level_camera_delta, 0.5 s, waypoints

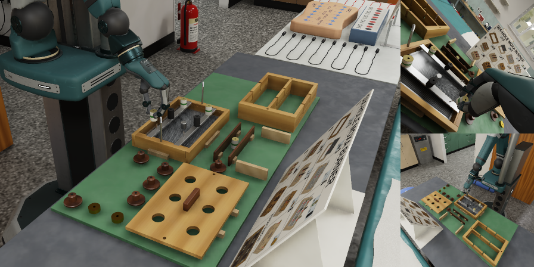R -102 560 999, -4 100 -7, 87 0 -49, 9, tips 15 33 124, 24 56 126, 6 58 125. Base. Camera 664, 2 53 85, 100 -3 0

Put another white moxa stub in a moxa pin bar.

R506506506502498501491t500506498i498497499m500496499 B501500500
